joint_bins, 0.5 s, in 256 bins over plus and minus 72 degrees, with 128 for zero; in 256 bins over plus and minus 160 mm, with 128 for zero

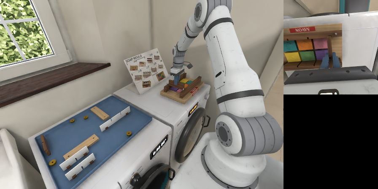R joints 42 41 90 0 50 136, 501 -398 969, -1 1 -100, -3 100 1, 11. Torso joints 559. Base. Camera 78 351 1424, 61 -57 -54, -71 -70 -7

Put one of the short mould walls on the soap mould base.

128 129 128 128 127 128 0 128 128 128 128
